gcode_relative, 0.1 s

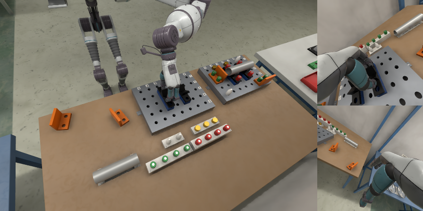R 543 -404 316, 0 0 -100, 100 0 0, 119, tips 21 -14 152, 30 130 154, 6 130 155. L 811 206 107, 0 0 -100, -100 -6 0, 48, tips 22 -23 153, 34 -91 155, 10 -92 155. Base. Camera 1169 -41 674, -45 27 -85, 38 92 9

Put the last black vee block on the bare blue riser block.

T2 G91 G1 X0.1 Y0.1 Z-2.2 A-0.1 B0.4 C0.0 S32.8
